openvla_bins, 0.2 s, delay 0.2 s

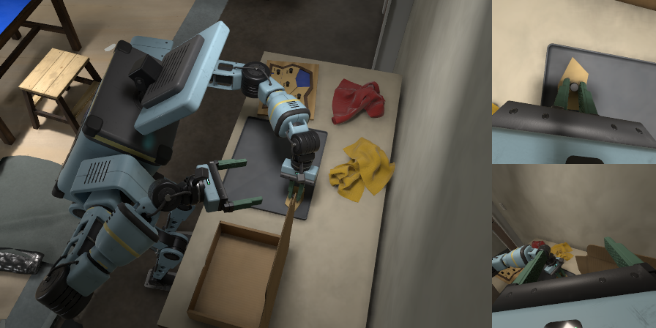R 8 43 1157, 94 -14 32, 31 74 -59, 110. L 162 104 1575, -9 81 57, -94 -26 22, 18. Base. Camera 2180, -3 -58 -82

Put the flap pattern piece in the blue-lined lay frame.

128 128 128 128 128 128 255 128 128 128 128 128 128 29 128 128 128
